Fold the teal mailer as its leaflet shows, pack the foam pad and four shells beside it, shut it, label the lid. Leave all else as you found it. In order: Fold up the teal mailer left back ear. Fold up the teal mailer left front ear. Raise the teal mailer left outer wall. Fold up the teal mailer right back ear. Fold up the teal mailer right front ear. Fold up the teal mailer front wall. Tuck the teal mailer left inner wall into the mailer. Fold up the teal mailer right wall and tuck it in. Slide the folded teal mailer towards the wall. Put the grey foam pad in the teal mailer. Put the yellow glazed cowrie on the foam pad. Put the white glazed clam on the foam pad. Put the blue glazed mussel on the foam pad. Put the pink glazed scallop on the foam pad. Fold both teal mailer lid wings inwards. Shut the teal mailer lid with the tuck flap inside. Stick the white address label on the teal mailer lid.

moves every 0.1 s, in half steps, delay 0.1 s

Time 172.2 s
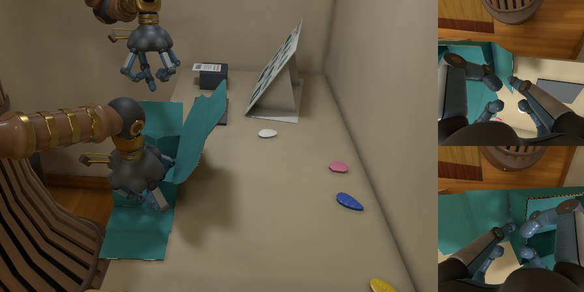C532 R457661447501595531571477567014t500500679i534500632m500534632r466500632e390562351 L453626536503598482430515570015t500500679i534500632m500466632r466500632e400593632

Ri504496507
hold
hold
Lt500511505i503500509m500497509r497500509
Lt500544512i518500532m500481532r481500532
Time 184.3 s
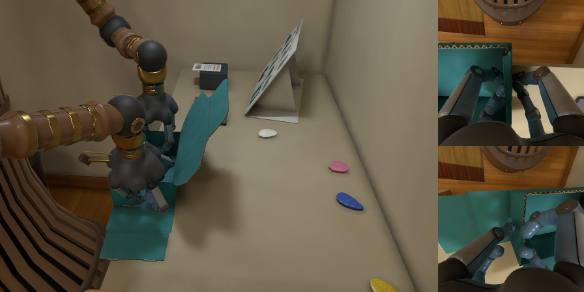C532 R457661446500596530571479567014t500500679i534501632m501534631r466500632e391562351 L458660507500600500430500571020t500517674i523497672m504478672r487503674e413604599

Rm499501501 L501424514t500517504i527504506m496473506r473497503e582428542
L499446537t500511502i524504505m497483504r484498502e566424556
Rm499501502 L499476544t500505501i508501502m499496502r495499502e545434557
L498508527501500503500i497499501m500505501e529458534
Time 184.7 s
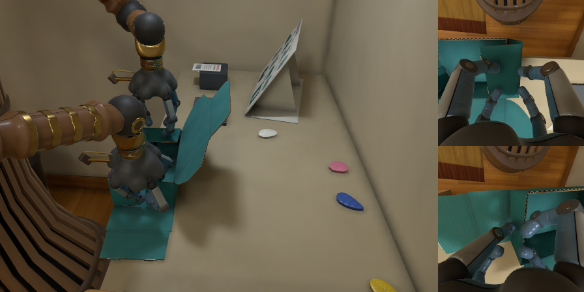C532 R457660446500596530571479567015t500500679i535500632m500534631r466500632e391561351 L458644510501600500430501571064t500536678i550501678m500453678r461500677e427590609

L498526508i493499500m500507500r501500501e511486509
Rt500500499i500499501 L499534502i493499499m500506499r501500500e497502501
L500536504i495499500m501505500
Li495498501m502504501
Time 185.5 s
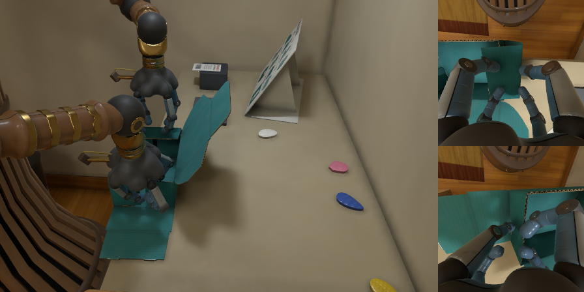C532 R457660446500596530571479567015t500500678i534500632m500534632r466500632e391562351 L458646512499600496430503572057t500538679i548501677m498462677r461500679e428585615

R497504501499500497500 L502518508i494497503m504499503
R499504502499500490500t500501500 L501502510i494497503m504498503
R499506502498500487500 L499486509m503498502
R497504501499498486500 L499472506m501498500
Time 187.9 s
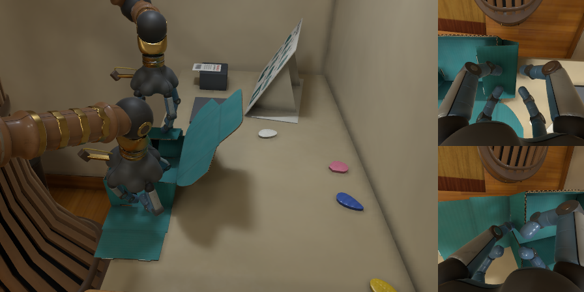C532 R452661447488595530573488567016t500498680i533502631m501533629r466500632e395561352 L458645514500600498429501571058t500539679i539498679m503462679r461500679e429586614

R491514499498500503500m497503506 Lm497495502
Rt500501500 Li505501502
Rt500502499i505494507m497503507 L498508503i505502502m495496502
Rt500503499m496504507
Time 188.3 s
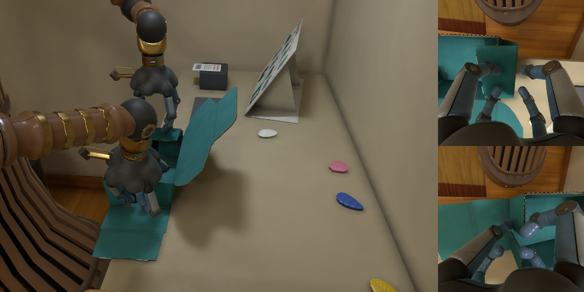C532 R451661446484594530574491567017t500497680i533501631m501533629r466500632e396561352 L458645514500600499429501571059t500539679i540497679m504460680r461500679e429586614

Rt500503498m496504508 Li505503502m494496501
Rt500503498i505494508 Li506503502m494496501
Rt500503498i505494508m496505508 Li506504502m494496501
R496514500t500503498m495506508 Lm495497501
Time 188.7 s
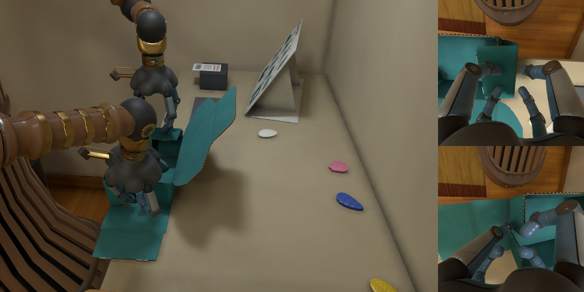C532 R451661447484594530574491567015t500498680i533501631m501533631r466500632e396561352 L458645514500600499429501571059t500539679i539498679m501461679r461500679e429586614

Rt500504498i505494508 Li507504502
Li507504502
Ri505493508 Li507504502
Rm495507508 Li508504502
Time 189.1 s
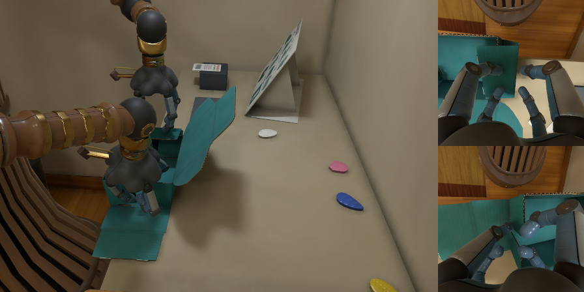C532 R451661447484594530574491567014t500499679i534500632m501533631r466500632e396561352 L458645514500600499429501571058t500539679i539499679m499461679r461500679e429586614

Li508504502
Rt500503498m494507508 Lm499496501
hold
hold
Rt500503499m494507508
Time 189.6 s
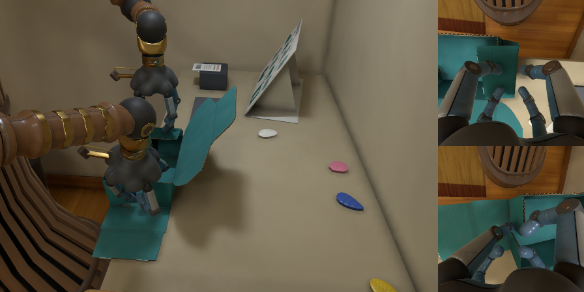C532 R451660447484594530574491567013t500500678i535499632m500533632r466500632e396561352 L458645514500600499429501571059t500539679i540500678m499461679r461500679e429586614

Ri504495507 Lm500497502
Rm495508507 Li507503503
Rt500501499i502497507
Lm500497502
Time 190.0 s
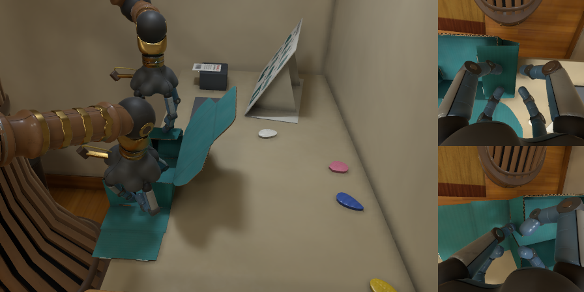C532 R450660447484594530574491567013t500502678i537497632m499535632r466500632e396561352 L458645514500600499429501571059t500539679i540501679m499461679r461500679e429586614

Ri501498507 Lm501497501
Rt500499501i501499507m496506507 Li506502502
R508520498497500498500 L502508501
R515520498496500495500i501499507m496505507 L507510500
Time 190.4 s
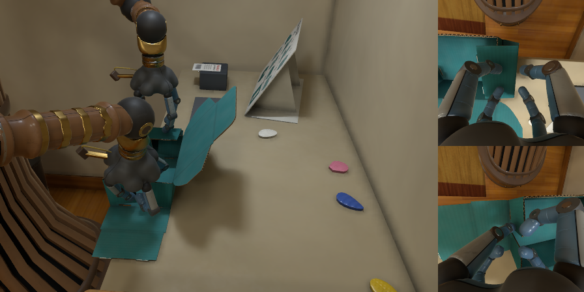C532 R450660447485594530573490567014t500501678i535498632m500535632r466500632e395561352 L458645514500600499429501571059t500539679i541501679m500460679r461500679e429586614

R518518497497500493500t500499500i501499507 L510508499i505501502
R520518498498500496500i501500506 L511510502i503500502m500498501
R521518496498500496500m493506508 L512510503i502498502
R521518496498502496500m493507509 L514514504i500497502
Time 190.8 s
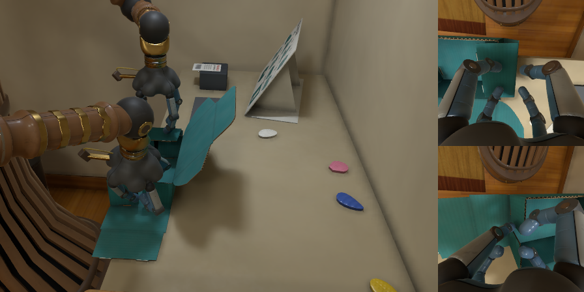C532 R454661447490595530572486568014t500500678i534499635m501534631r466500632e395561352 L459646514499600499430500571059t500539679i544504680m501460679r461500679e430585613

R513516498i502499504m493507509 L511518502i499496501m499499500
R505512499m495506507 L505524503i497495501e504498498
R505498499496500502500i502498503m495506508 Li496494500
R505484496 Li496493501
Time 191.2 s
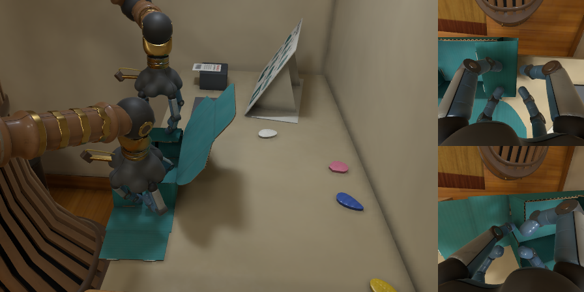C532 R455661446492595530572485567015t500500679i534500635m499534633r466500632e395561352 L460646513498600497430501571058t500539679i544505679m500461678r461500679e430585613

R503472499i502499502m500501501 Li495493501
R504468498498496496500i500501498m504497495 L503522507i494492501
R520478491498478480500i499501495m504496494e506470487 Li493491501m500497502
R535492484497460466500i498501495m503497495 Li492490501
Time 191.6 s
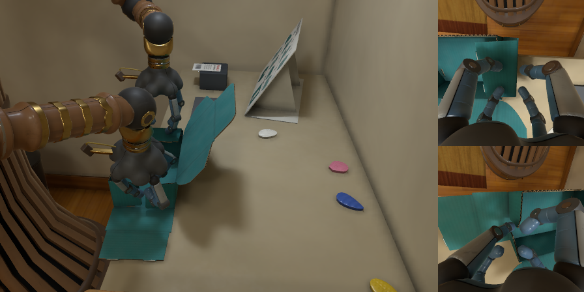C532 R457655445493596528570484570017t500500679i536499637m498537636r466500632e396558351 L460646513498600497430501571058t500539679i544506679m499462678r461500679e430585614

R545498480497452458500 Li492489500
R541500483498456461500 L504522505i492489500m502497502
R523498488499474478500 Li493490500m504497502
R505498499500492493500t500502499m500499500 Lm503496503
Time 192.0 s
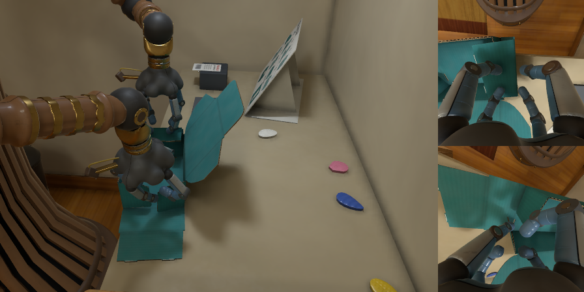C532 R466655441510596527537471588017t500499679i535499633m500535632r466500632e395552348 L461646513499600497430501571057t500539679i539499679m498463678r461500679e430585614

Lm504495503
Rt500503499 Li497495501
Li499496501m504495503
R496500500 Lm504494504
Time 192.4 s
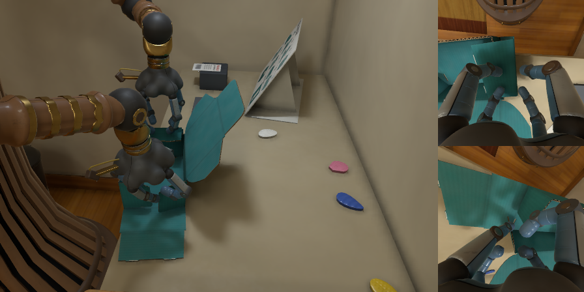C532 R466655441511596527536470589016t500499679i534499633m500534632r466500632e395551348 L461646513499600497429502571057t500539679i536497678m499463678r461500679e430585614

R481500493 Li501498501m504494504
R473498491 Li502498502m504493504
R483498494t500499500 Li503499502m504493504
Rt500499500 Lm504492504
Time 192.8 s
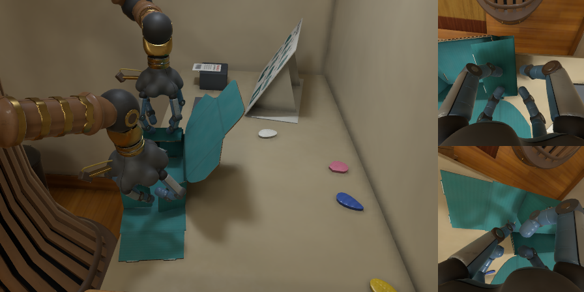C532 R463655439511595527536470589013t500501678i534499633m500534632r466500632e392551346 L461646513500600497429502571056t500539679i536497678m500463678r461500679e430585614

Li504500502m504492504
Li505501502m504491504
Li505501502
R499498497 Li506502502m503490504
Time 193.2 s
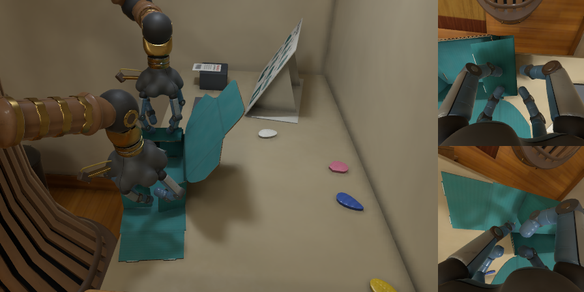C532 R463655439511596527536470589014t500500679i534499633m500534632r466500632e391551346 L462646514500600498429502570056t500539679i537497678m501463678r461500679e430585614

R503500464503498499500 Li506502503
R509504426507498497500 Li506503503m503489505
R526506415508498495500 Li507503503
R549508427505498491500 Li507504503m502488505
